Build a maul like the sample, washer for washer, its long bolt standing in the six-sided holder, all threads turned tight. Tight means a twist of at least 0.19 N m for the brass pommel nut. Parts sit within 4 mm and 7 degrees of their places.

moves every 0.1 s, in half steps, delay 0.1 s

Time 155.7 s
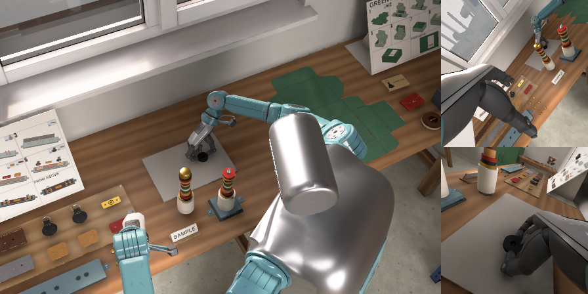C554 R503887520517593468412500453021t517522606i517571607m506544571e577826520 L465799395500600500523500403096t515512623i521394624m504394625e491758303

R507440481i500497500m500500497
R515424465m500500497
R521418449500498500500t500502499i500496499
R523418438t500503499i501496499
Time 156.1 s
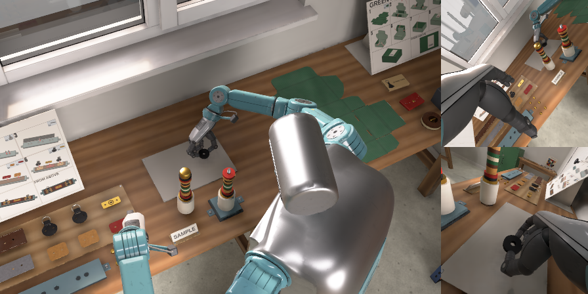C554 R505873515517594469412500453021t517522607i517570608m506544567e586823524 L465799395500600500523500403096t515512623i521394624m504394625e491758303

R523418434i501495499m500500498
R524418432497498501500t500504498i501495498m500501498
R526418433i501494498m500501498
R526420433t501505498m500501498
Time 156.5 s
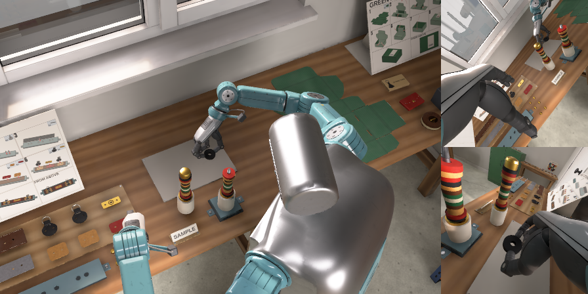C554 R510856501517594469412500452021t517522607i517570608m507544565e593820528 L465799395500600500523500403096t515512623i521394624m504394625e491758303

R525418435498498499500i501493498
R525420435498496499500
R524424437m500500499e495474511
R523434441
